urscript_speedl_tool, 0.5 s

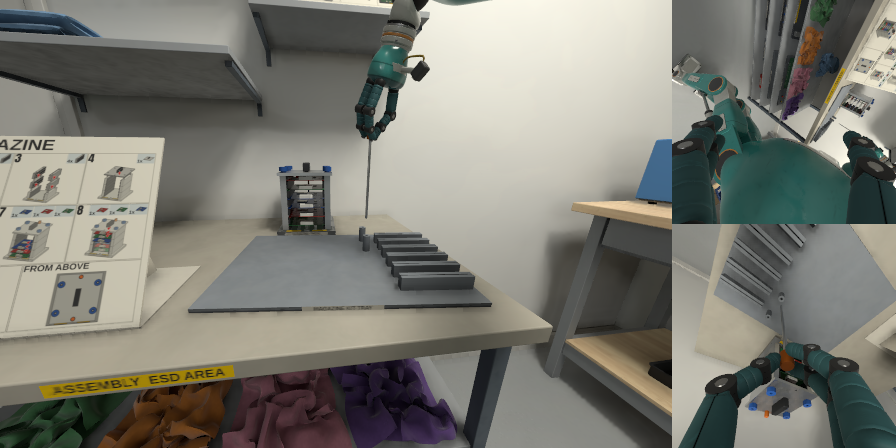R 79 -57 522, -21 95 22, -75 -1 -67, 4, tips 0 -11 145, 12 10 146, -12 10 146. L -242 144 -363, 21 58 79, -25 -75 62, 126, tips 0 75 145, 12 -74 147, -12 -74 147. Base. Head -46 16. Camera 229, 0 28 96, 100 0 0

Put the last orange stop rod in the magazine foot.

speedl(in_tool([-0.012, 0.006, -0.059, 0.02, 0.00, 0.08]), a=5) # right
rq_move(255) # right
set_thumb([0.000, 0.000, 0.000]) # right
set_index([0.000, 0.000, 0.000]) # right
set_middle([0.000, 0.000, 0.000]) # right
speedl(in_tool([0.000, 0.000, 0.000, 0.00, 0.00, 0.00]), a=5) # left
rq_move(0) # left
set_thumb([0.000, 0.000, 0.000]) # left
set_index([0.000, 0.000, 0.000]) # left
set_middle([0.000, 0.000, 0.000]) # left
set_base([0.000, 0.000, 0.000])
set_head([0.00, 0.00])
